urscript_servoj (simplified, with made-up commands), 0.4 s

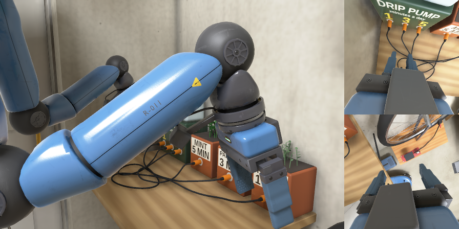R joints 1 11 114 0 -108 -1, 535 -222 183, 30 0 -95, 0 -100 0, 94. L joints 35 4 114 7 -97 -16, 458 449 144, 37 11 -92, 29 -96 0, 30. Torso joints 805. Base. Camera 307 -591 396, 24 95 -20, 97 -24 0
right: servoj([0.0164, 0.1995, 1.9926, 0.0065, -1.8890, -0.0132])
right: rq_move(0)
left: servoj([0.6143, 0.0762, 1.9920, 0.1231, -1.6856, -0.2812])
left: rq_move(173)
set_torso([0.805])
set_base([0.000, 0.000, 0.0000])

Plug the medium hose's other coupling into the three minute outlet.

halt
